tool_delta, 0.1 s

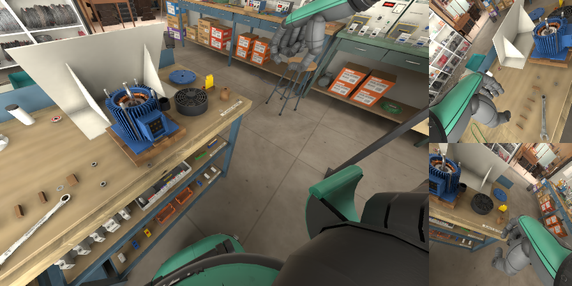R 169 138 345, -1 100 0, -56 -1 83, 11, tips 18 29 106, 17 66 108, 7 43 74, -10 40 66, -22 39 60. L -428 136 70, 0 100 -1, 24 -1 -97, 40, tips 15 -19 124, 21 -74 126, 4 -75 125, -12 -75 122, -27 -77 109. Base. Head -25 43. Camera 411, 4 77 63, 100 -6 0

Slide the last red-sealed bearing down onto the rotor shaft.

R505499498500499500501t500499500i500500499m500500500r500500500l501500499 L496503501500501500501t500500500i500500500r500500500 B502494490
